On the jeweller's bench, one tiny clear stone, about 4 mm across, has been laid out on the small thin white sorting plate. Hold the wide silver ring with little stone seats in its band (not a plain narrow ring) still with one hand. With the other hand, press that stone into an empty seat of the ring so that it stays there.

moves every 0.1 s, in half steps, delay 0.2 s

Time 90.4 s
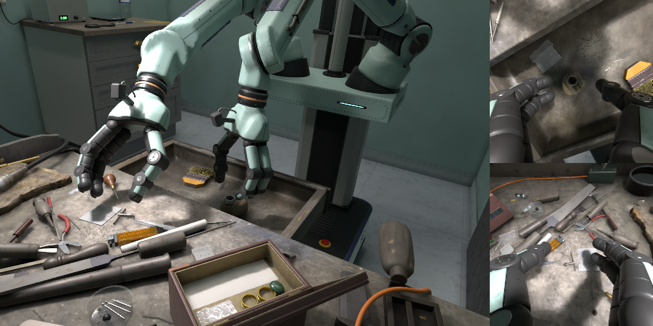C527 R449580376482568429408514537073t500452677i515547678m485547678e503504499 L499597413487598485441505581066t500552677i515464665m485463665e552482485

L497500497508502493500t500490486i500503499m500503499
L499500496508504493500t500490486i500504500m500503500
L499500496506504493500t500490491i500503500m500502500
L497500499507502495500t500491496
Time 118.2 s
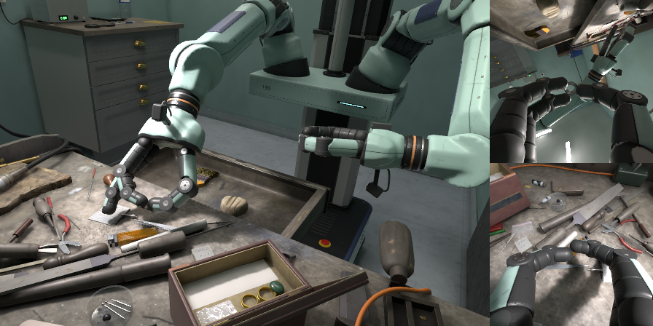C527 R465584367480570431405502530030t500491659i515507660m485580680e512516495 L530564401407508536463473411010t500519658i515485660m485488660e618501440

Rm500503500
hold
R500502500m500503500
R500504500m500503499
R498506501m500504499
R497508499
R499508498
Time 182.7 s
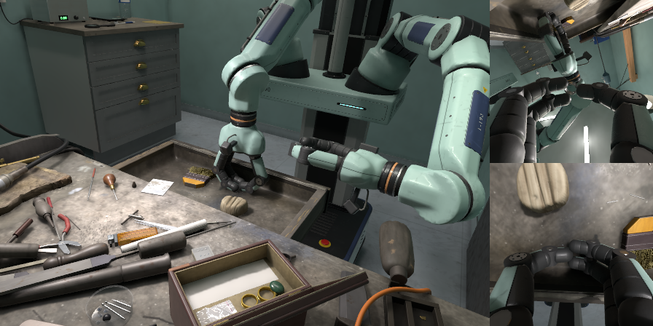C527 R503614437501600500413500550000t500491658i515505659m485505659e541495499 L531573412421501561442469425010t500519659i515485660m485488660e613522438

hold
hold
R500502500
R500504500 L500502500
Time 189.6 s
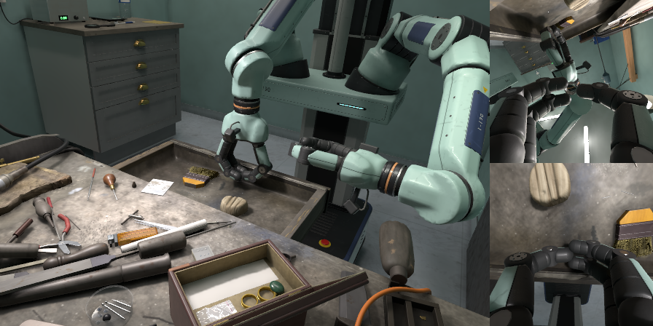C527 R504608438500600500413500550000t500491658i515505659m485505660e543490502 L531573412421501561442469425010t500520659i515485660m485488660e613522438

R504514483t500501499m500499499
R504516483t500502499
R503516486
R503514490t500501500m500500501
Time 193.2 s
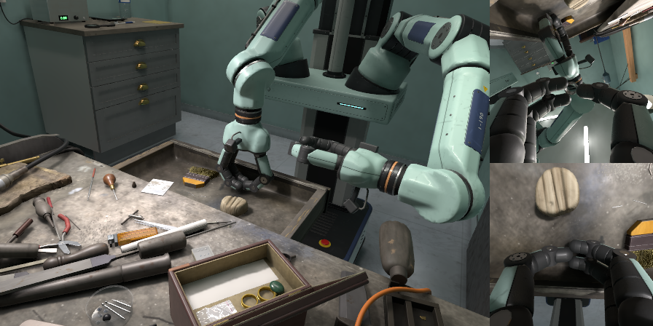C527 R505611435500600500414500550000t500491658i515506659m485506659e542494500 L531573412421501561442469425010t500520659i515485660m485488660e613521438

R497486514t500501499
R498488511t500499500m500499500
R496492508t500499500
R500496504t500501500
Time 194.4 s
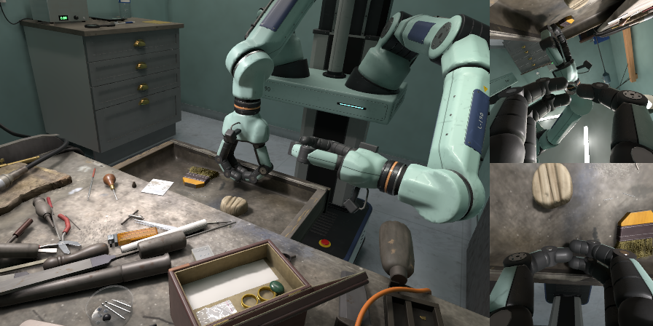C527 R504608438500600500414500550000t500491657i515506659m485506659e543490502 L531573412421501561442469425010t500520659i515485660m485488660e613521438

Rt500502500
Rt500500501m500501500
Rm500501500 Lt500496498m500502499
hold
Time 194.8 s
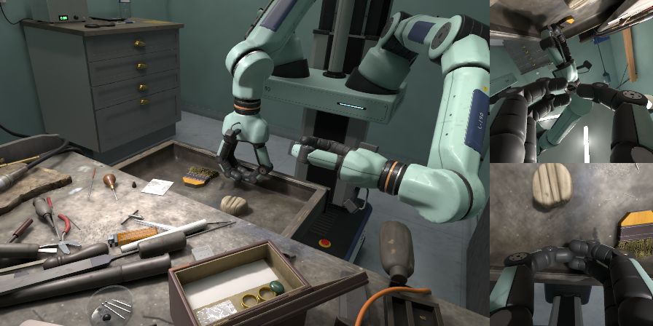C527 R504608438500600500413500550000t500491658i515505660m485505659e543490502 L531573412421501561442469425010t500520659i515485660m485488660e613521438

Rm500499500
Rm500499500
hold
Ri500500499
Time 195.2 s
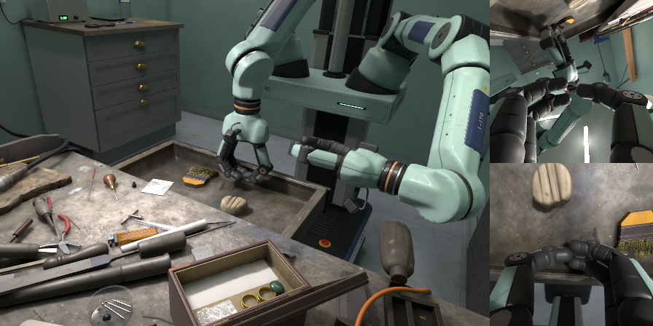C527 R504608438500600500413500550000t500491658i515505660m485506660e543490502 L531573412421501561442469425010t500519659i515485660m485488660e613521438

hold
hold
hold
hold
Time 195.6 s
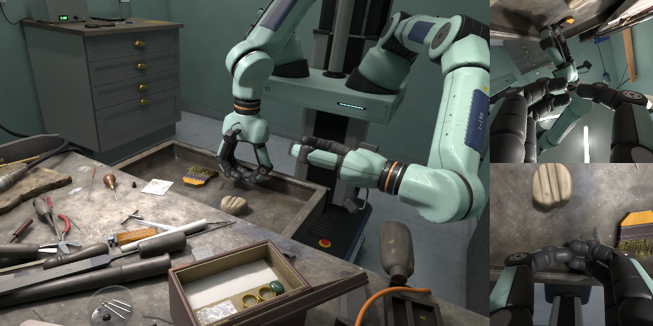C527 R504608438500600500413500550000t500491658i515505659m485505660e543490502 L531573412421501561442469425010t500519659i515485660m485488660e613521438

hold
hold
hold
hold
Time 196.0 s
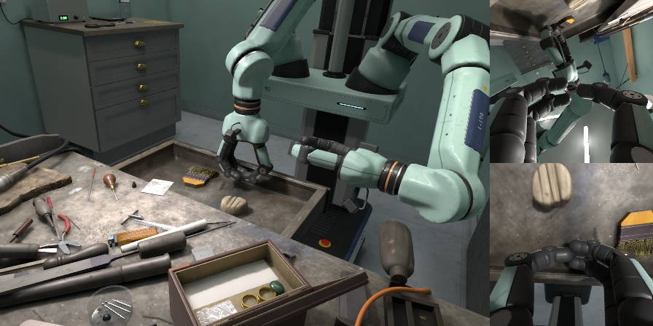C527 R504608438500600500413500550000t500491658i515506659m485505660e543490502 L531573412421501561442469425010t500519659i515485660m485488660e613521438

hold
hold
hold
hold
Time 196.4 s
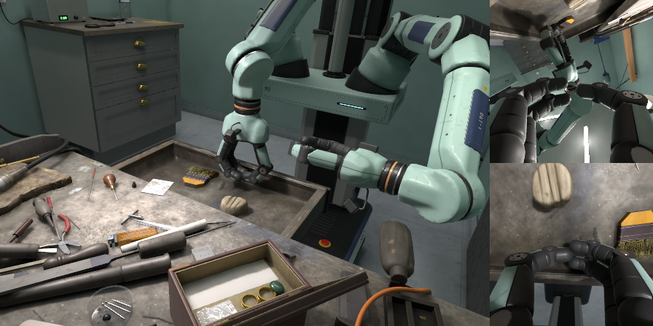C527 R504608438500600500413500550000t500491658i515506659m485505660e543490502 L531573412421501561442469425010t500519659i515485660m485488660e613521438

hold
hold
hold
hold
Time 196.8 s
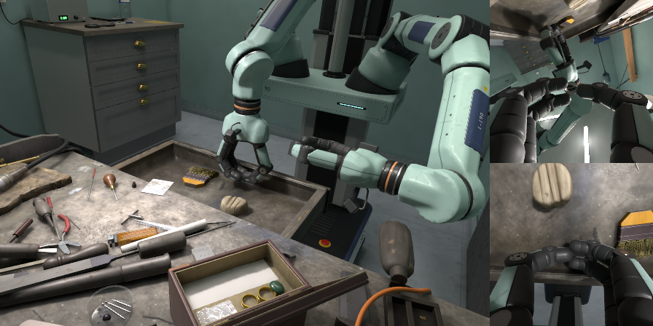C527 R504608438500600500413500550000t500491658i515506659m485505660e543490502 L531573412421501561442469425010t500519659i515485660m485488660e613521438

hold
hold
hold
hold
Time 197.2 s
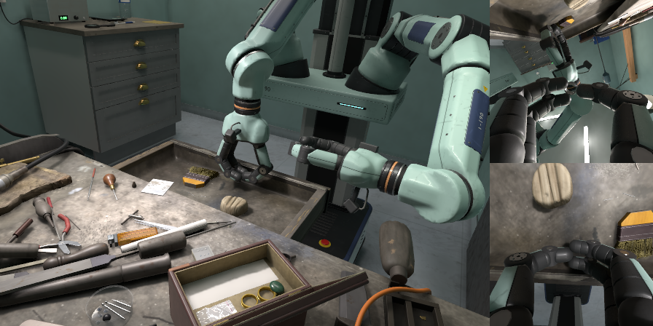C527 R504608438500600500413500550000t500491658i515506659m485505660e543490502 L531573412421501561442469425010t500519659i515485660m485488660e613521438

R498500501
R493500503
R486502507
R480506510
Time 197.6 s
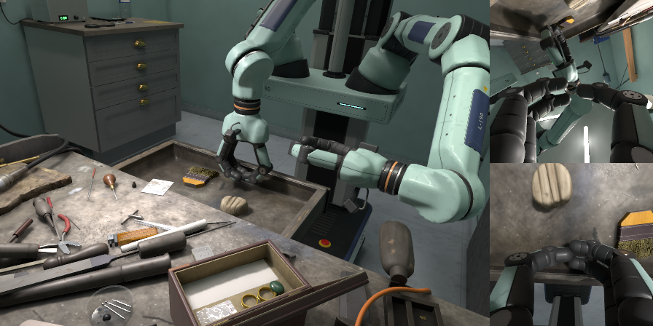C527 R504608438500600500413500550000t500491658i515506659m485505660e542490502 L531573412421501561442469425010t500519659i515485660m485488660e613521438

R478510510
R478512510
R481512511
R486512507
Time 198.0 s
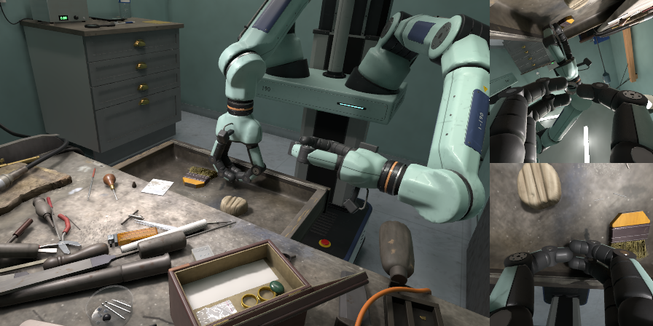C527 R499610440500600500414500550000t500491658i515506659m485505660e539490501 L531573412421501561442469425010t500519659i515485660m485488660e613521438

R493512505
hold
R500502500
hold
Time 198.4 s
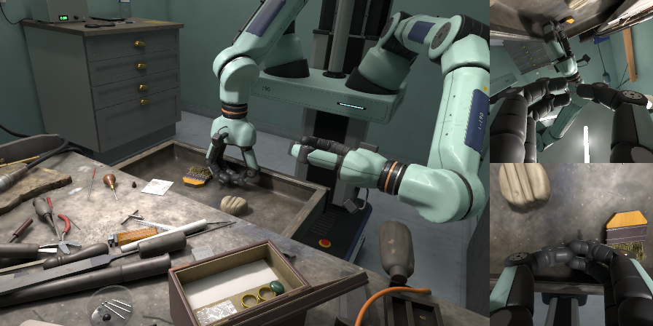C527 R497612441501600500414500550000t500491658i515506659m485505660e538490501 L531573412421501561442469425010t500519659i515485660m485488660e613521438

hold
R503500497
R508500493
R512502491
R512504491
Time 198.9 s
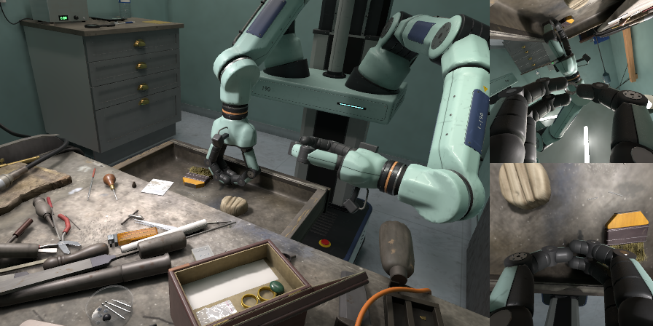C527 R498612440500600500413500550000t500491658i515506659m485505660e538491501 L531573412421501561442469425010t500519659i515485660m485488660e613521438

R509506495
R505506496
hold
R500502500
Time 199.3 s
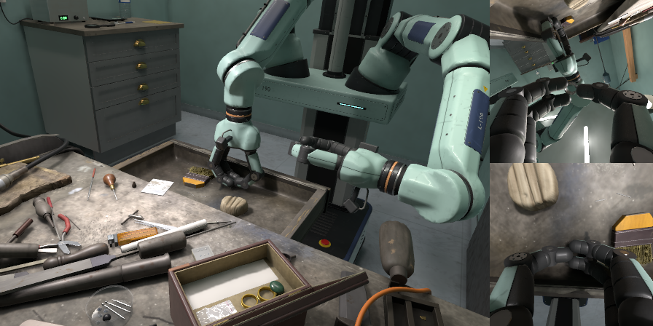C527 R500613439500600500413500550000t500491658i515506659m485505660e539493500 L531573412421501561442469425010t500519659i515485660m485488660e613521438

hold
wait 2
R502500499
hold
hold
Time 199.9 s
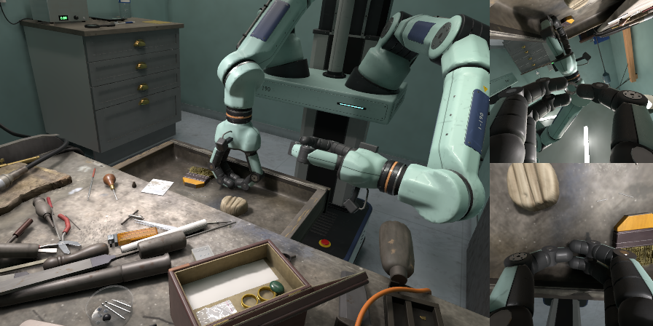C527 R500613439500600500413500550000t500491658i515506659m485505660e539493500 L531573412421501561442469425010t500519659i515485660m485488660e613521438

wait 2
R500502500 L500502500
R500508500e502510499 L500508500e500510500
R500512500e502514499 L500512500
R500508500e500510500 L500510500
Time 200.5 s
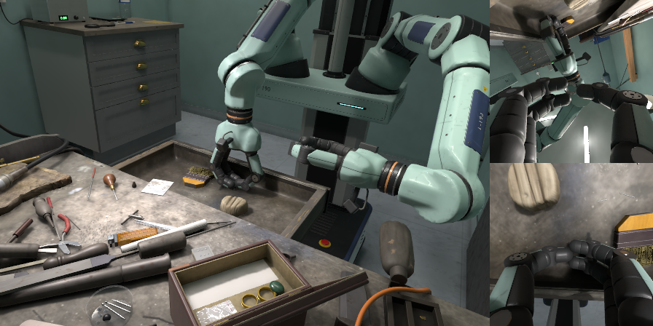C527 R500614439500600500413500550000t500491658i515505658m485505659e539494500 L531574412421501561442469425010t500519659i515485660m485488660e613522438

Rt500501499i500499500m500499499e500504500 L500502500
hold
Ri500499501m500499500
hold
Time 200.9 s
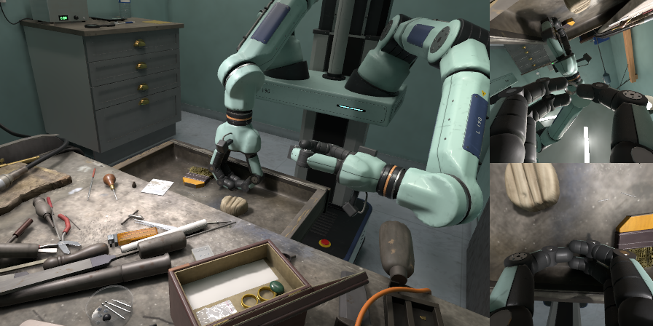C527 R500614439500600500413500550000t500491657i515505658m485505659e539494500 L531574412421501561442469425010t500519659i515485660m485488660e613523438

hold
hold
hold
R501506502 L500502500
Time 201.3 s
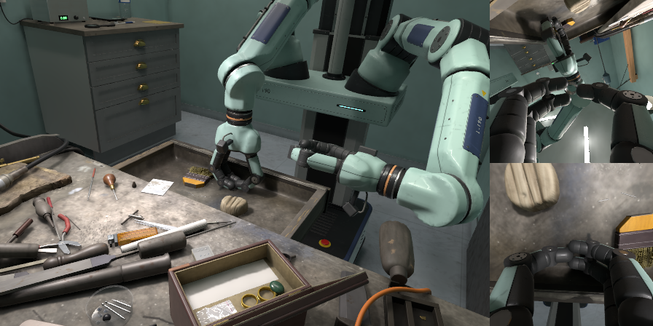C527 R500614439500600500413500550000t500491657i515504658m485505659e539494500 L531574412421501561442469425010t500519659i515485660m485488660e613523438

R501508502
hold
hold
R500506500 L500498500
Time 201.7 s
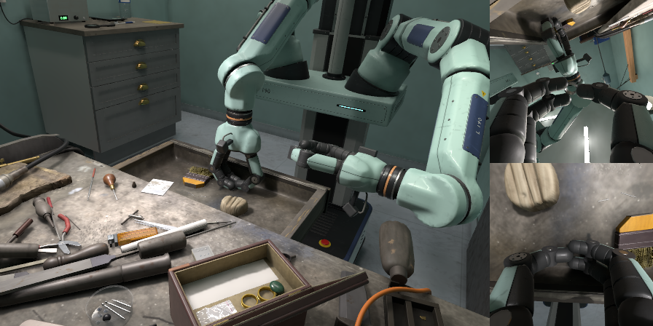C527 R500614439500600500413500550000t500491657i515504658m485505659e539494500 L531575412421501561442469425010t500519659i515485660m485488660e613524438

R500500500 L500494500
R501496502e502494499 L500490500e500492500
R501496502 L500492500
hold
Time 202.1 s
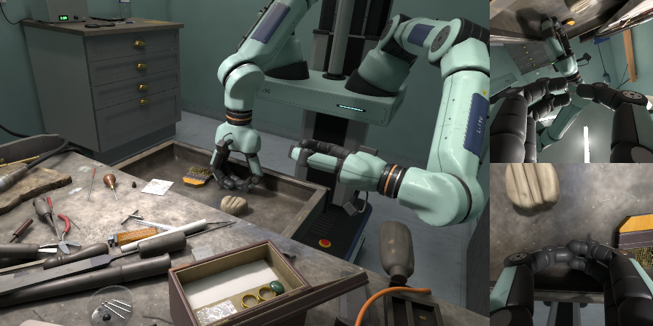C527 R500614439500600500413500550000t500491657i515504659m485505659e540494500 L531573412421501561442469425010t500519659i515485660m485488660e613522438

hold
hold
hold
hold
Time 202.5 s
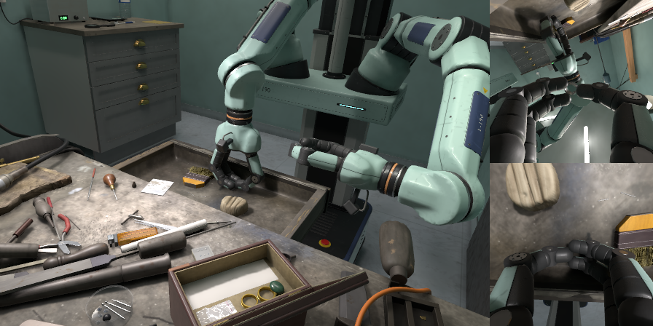C527 R500614439500600500413500550000t500491657i515504659m485505659e540494500 L531573412421501561442469425010t500519659i515485660m485488660e613522438

R500496500t500500501i500501500m500501500 L500496500
R500488500t500500501m500501500e500488500 L500488500e498490501
R500482500t500501500m500501500e499480498 L500482500e498484501
R500484500t500500499m500499500 L498484501
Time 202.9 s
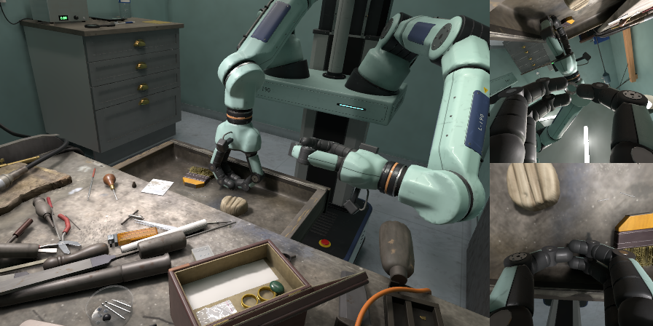C527 R500612439500600500413500550000t500491658i515505659m485506660e540493500 L531571412421501561442469425010t500519659i515485660m485488660e613521438

Rt500501498i500499499m500498499
Rt500500499i500499500m500499500 L500500500
hold
hold
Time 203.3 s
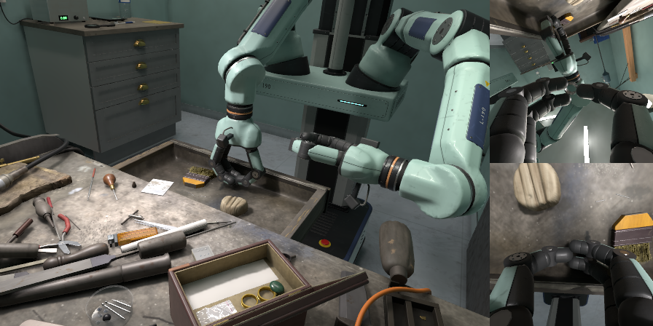C527 R500611439500600500414500550000t500491657i515505659m485505659e540491500 L531570412421501561442469425010t500519659i515485660m485488660e613519438

hold
R495502504
R492502507
R488504509
R486504509
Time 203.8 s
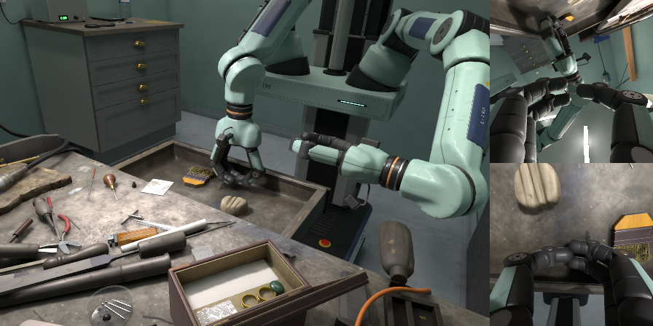C527 R500611439500600500414500550000t500491657i515505659m485505660e539490500 L531570412421501561442469425010t500519659i515485660m485488660e613519438

R488504509
R492502507
hold
hold
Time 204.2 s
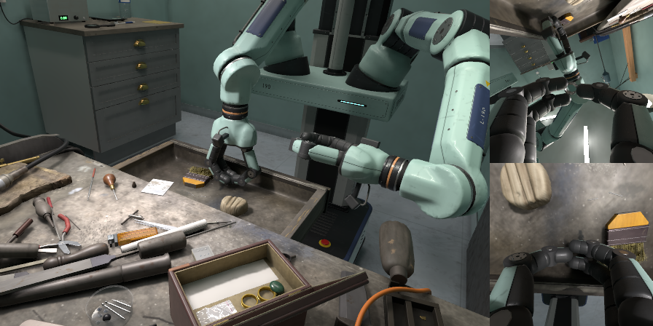C527 R497612441501600500413500550000t500491657i515505659m485505660e538490500 L531570412421501561442469425010t500519659i515485660m485488660e613519438

hold
R503500497
R506500493
R508502493
R509502490
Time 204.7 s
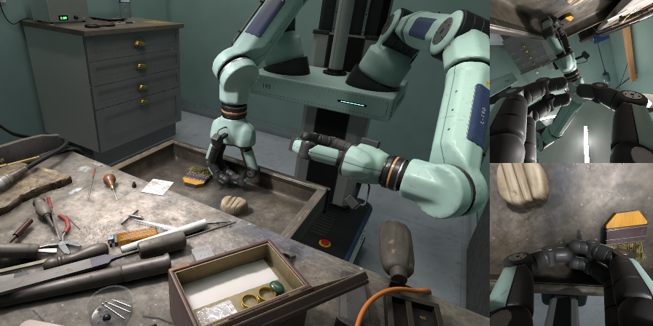C527 R498612441500600500414500550000t500491657i515505659m485505660e538490500 L531570412421501561442469425010t500519659i515485660m485488660e613519438

R511502489
R509502490
R506504493
R503504497
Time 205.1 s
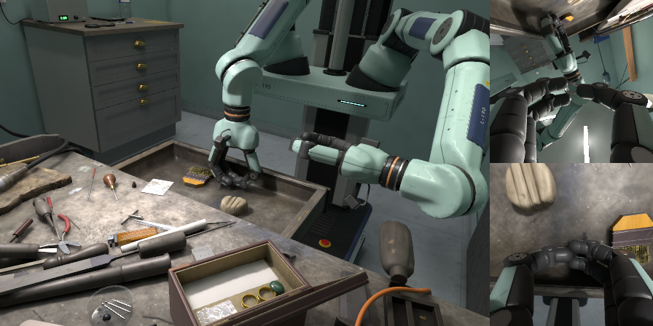C527 R500612438500600500413500550000t500491657i515505659m485505660e539492499 L531570412421501561442469425010t500519659i515485660m485488660e613519438

hold
R501502502
hold
R500500500
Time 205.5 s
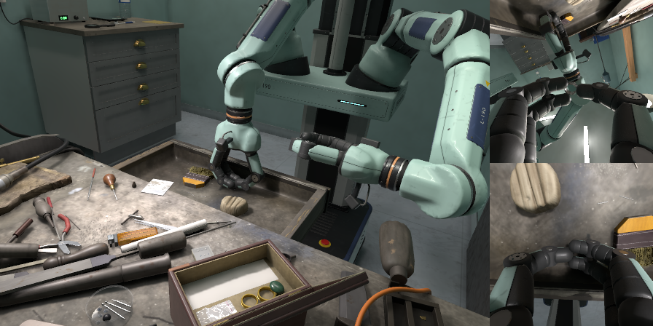C527 R500613438500600500413500550000t500491657i515505659m485505660e539492499 L531570412421501561442469425010t500519659i515485660m485488660e613519438

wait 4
R500502500
hold
hold
hold
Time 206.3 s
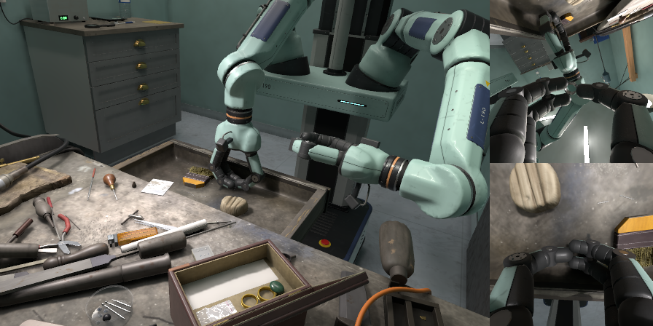C527 R500613438500600500413500550000t500491657i515505659m485505660e539493499 L531570412421501561442469425010t500519659i515485660m485488660e613519438

R498502501 L500502500
R498508501e500508500 L500508500e500510500
R500512500e500512500 L500512500
Re500508500
Rt500501500m500499500
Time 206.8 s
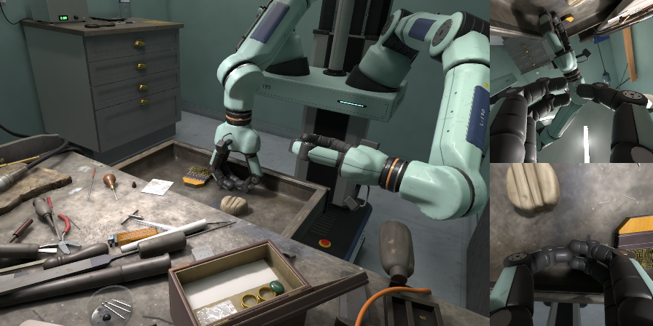C527 R500614438500600500413500550000t500491657i515505659m485505659e539494499 L531572412421501561442469425010t500519659i515485660m485488660e613521438

hold
hold
R501500502
R501496502
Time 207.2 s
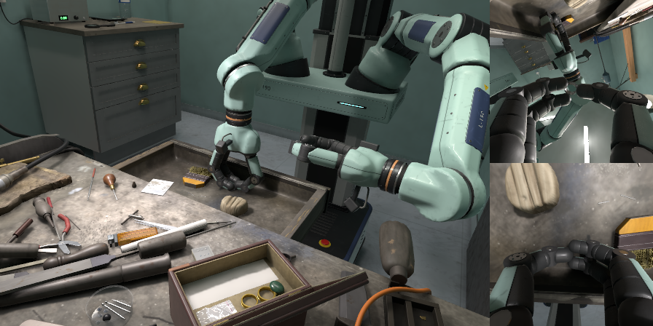C527 R500614438500600500414500550000t500491657i515505659m485505659e539494499 L531572412421501561442469425010t500519659i515485660m485488660e613521438

R500492500
R500490500
hold
hold
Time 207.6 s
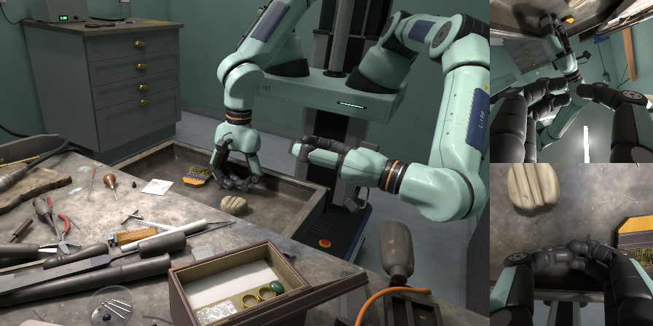C527 R500613438500600500414500550000t500491657i515505659m485505659e539493500 L531572412421501561442469425010t500519659i515485660m485488660e613521438

hold
hold
Ri500501500m500501500
Rt500497500i500505500m500505500
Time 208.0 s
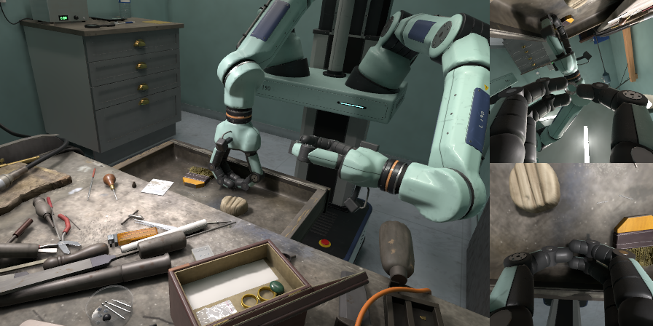C527 R500613438500600500413500550000t500491657i515505659m485505659e539493500 L531572412421501561442469425010t500519659i515485660m485488660e613521438

Rt500493501i500510501m500510501
Rt500492501i500510501m500510501
hold
hold
hold
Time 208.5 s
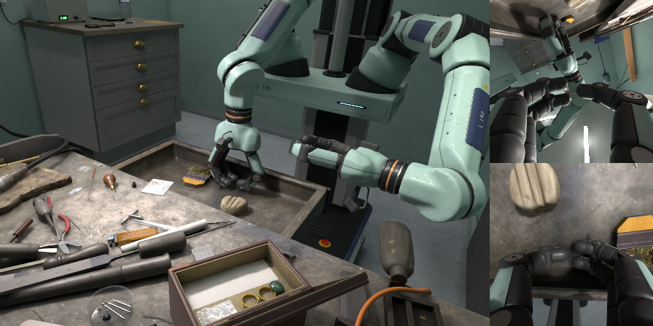C527 R500613438500600500413500550010t500483658i515516660m485516660e539493500 L531572412421501561442469425010t500519659i515485660m485488660e613521438

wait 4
Rt500503500i500498500m500498500
Rt500506500i500495500m500495500
R500498500i500495500m500495500
Rt500504500i500495500m500495500
Rt500503501i500495500m500495500
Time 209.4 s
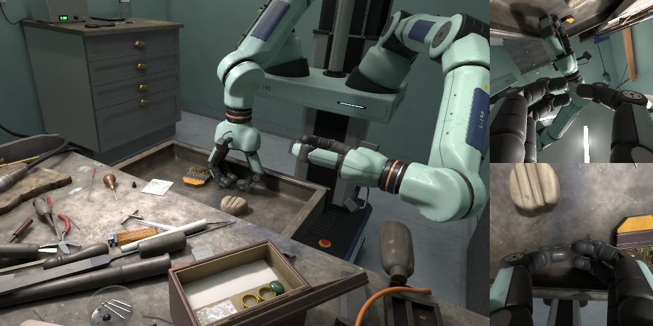C527 R500613438500600500413500550002t500487658i515512660m485512660e539493500 L531572412421501561442469425010t500519659i515485660m485488660e613521438

Rt500503501i500495500m500496500
Rt500500499i500499499m500498499
Rt500503498i500497499m500497499
Ri500497499m500497499
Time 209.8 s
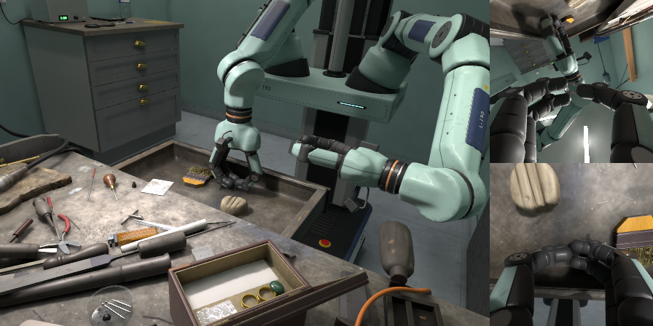C527 R500613438500600500413500550000t500490658i515507660m485507660e539493500 L531572412421501561442469425010t500519659i515485660m485488660e613521438

hold
Rm500498499
Rt500501500i500499500m500499500
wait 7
R500502500
R500504500
hold
hold
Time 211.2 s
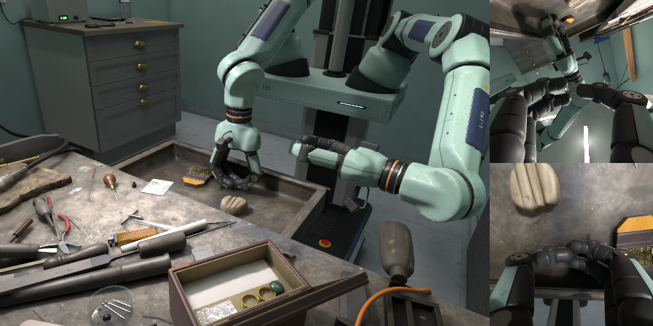C527 R500613438500600500413500550000t500492658i515506660m485506660e539493500 L531572412421501561442469425010t500519659i515485660m485488660e613521438

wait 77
R500500500
R500502500
hold
hold
hold
hold
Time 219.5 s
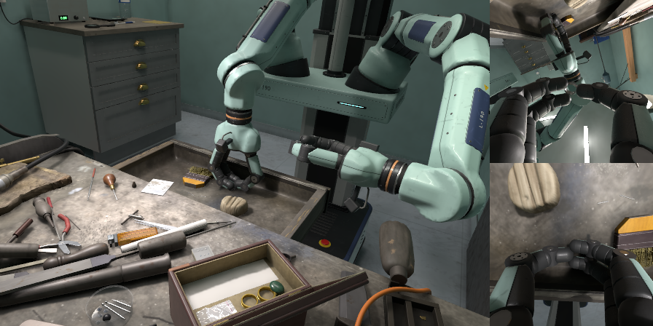C527 R500614438500600500413500550000t500492658i515506660m485506660e539493499 L531572412421501561442469425010t500519659i515485660m485488660e613521438

R500500500 L500502500
R500504500 L500504500
L500504500
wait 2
Ri500499499m500499499
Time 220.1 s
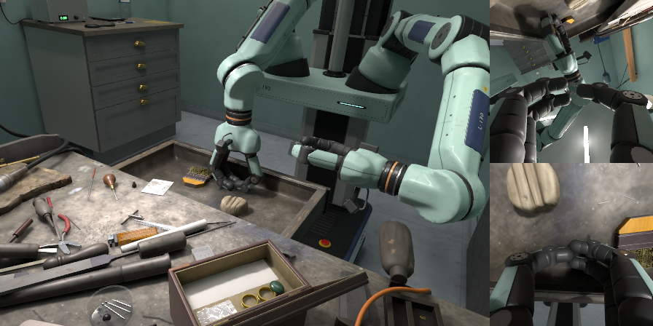C527 R500614438500600500413500550000t500492658i515506660m485506660e539494499 L531573412421501561442469425010t500519659i515485660m485488660e613522438

R500502500
R500504500e503508501 L500502500e500504500
R500506500t500502499 L500506500
hold
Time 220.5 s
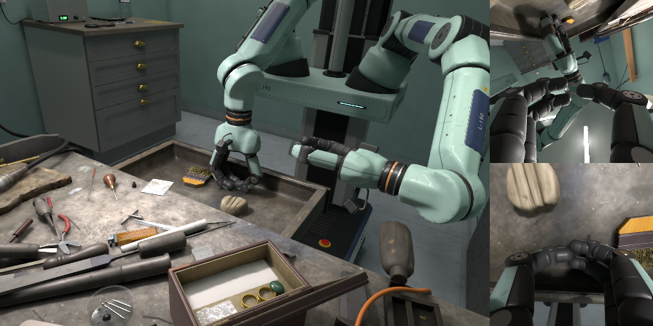C527 R500614438500600500413500550000t500492658i515505659m485506659e539494499 L531573412421501561442469425010t500519659i515485660m485488660e613522438

Ri500499500m500499500
hold
hold
hold
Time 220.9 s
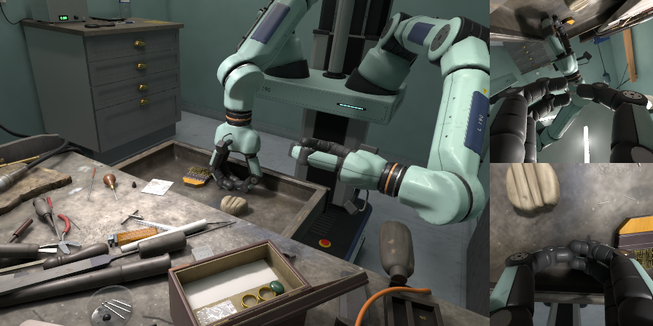C527 R500614438500600500414500550000t500492658i515505659m485506659e539495500 L531573412421501561442469425010t500519659i515485660m485488660e613522438

hold
hold
hold
hold
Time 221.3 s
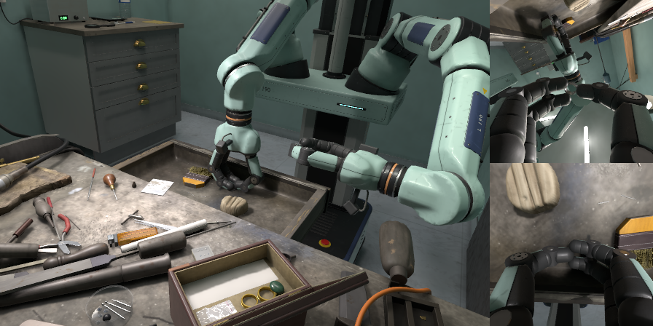C527 R500614438500600500414500550000t500492658i515505659m485506659e539495500 L531573412421501561442469425010t500519659i515485660m485488660e613522438

hold
hold
hold
hold
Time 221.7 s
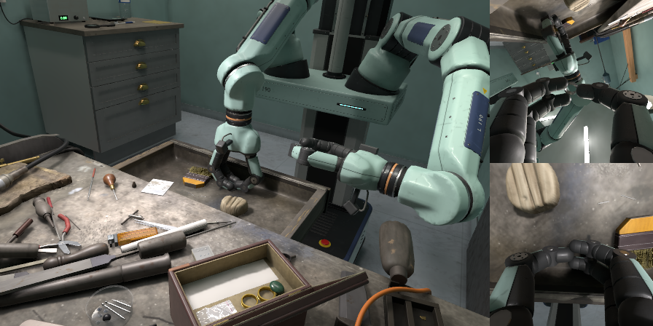C527 R500614438500600500414500550000t500492658i515505659m485506659e539495500 L531573412421501561442469425010t500519659i515485660m485488660e613522438

Rt500502499i500498499m500498499
Rt500504498i500497499m500497499
hold
Ri500497499m500497499
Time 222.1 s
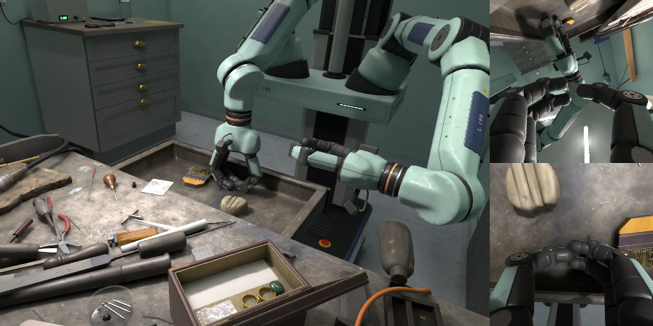C527 R500614438500600500414500550000t500493657i515505659m485505659e539495500 L531573412421501561442469425010t500519659i515485660m485488660e613522438

hold
hold
hold
hold
